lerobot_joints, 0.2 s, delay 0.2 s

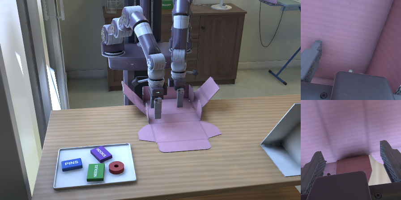R joints -17 63 -16 80 -1 51 -72, 564 -37 807, 4 0 -100, 100 -1 4, 94. L joints -15 42 -6 122 -2 19 -73, 416 95 772, 5 0 -100, -100 0 -5, 93. Torso joints 586. Base. Camera 1811 -259 1514, -88 14 -46, 15 99 1
{"right_j1.pos": -17.1, "right_j2.pos": 63.1, "right_j3.pos": -16.1, "right_j4.pos": 79.9, "right_j5.pos": -1.2, "right_j6.pos": 50.8, "right_j7.pos": -71.8, "right_grip.pos": 100, "left_j1.pos": -15.0, "left_j2.pos": 42.2, "left_j3.pos": -5.7, "left_j4.pos": 122.0, "left_j5.pos": -2.0, "left_j6.pos": 19.1, "left_j7.pos": -73.4, "left_grip.pos": 99, "t1.pos": 586.1, "forward.pos": 0.0, "left.pos": 0.0, "turn_left.pos": 0.0}

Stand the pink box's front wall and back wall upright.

{"right_j1.pos": -14.7, "right_j2.pos": 62.0, "right_j3.pos": -15.2, "right_j4.pos": 82.2, "right_j5.pos": -1.2, "right_j6.pos": 48.8, "right_j7.pos": -73.7, "right_grip.pos": 100, "left_j1.pos": -14.6, "left_j2.pos": 45.0, "left_j3.pos": -5.7, "left_j4.pos": 119.3, "left_j5.pos": 0.0, "left_j6.pos": 21.8, "left_j7.pos": -75.6, "left_grip.pos": 100, "t1.pos": 585.0, "forward.pos": 0.1, "left.pos": -0.1, "turn_left.pos": 0.0}
